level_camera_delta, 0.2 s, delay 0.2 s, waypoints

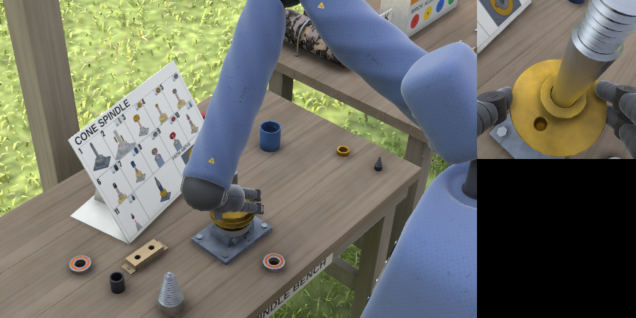R -13 1183 1310, 17 73 67, 99 -11 -13, 93, tips 0 -57 176, 15 54 178, -15 62 178. Base. Camera 1297, 0 62 78, 100 -1 0

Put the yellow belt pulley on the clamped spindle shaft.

R500518500500500502485t500536494i500478498m500463496 B500500500
